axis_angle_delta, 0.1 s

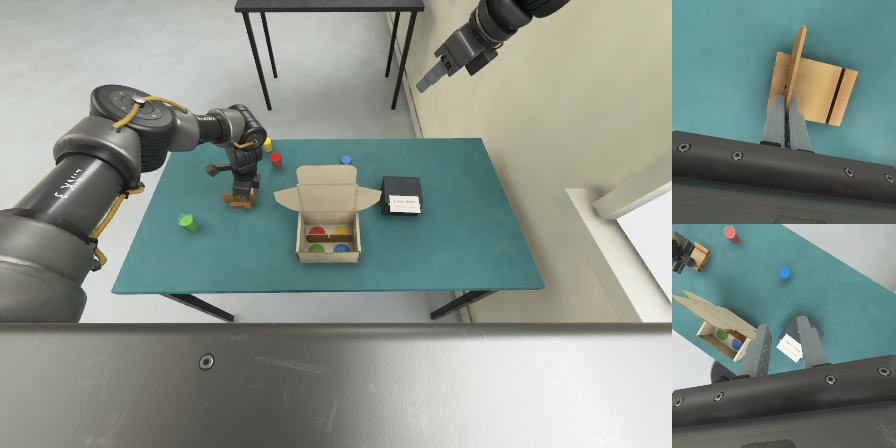R 611 -186 424, 35 35 -86, 71 -70 1, 30. L 603 302 43, 0 30 -95, 100 1 0, 2. Base. Head 0 60. Camera 117 0 714, 50 0 -87, 0 -100 0

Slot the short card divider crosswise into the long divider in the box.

right position: 0.0 0.0 0.0
left position: -0.7 -0.5 3.2; rotation: 0.01 -0.03 -1.00 2.0; gripper: 0.0
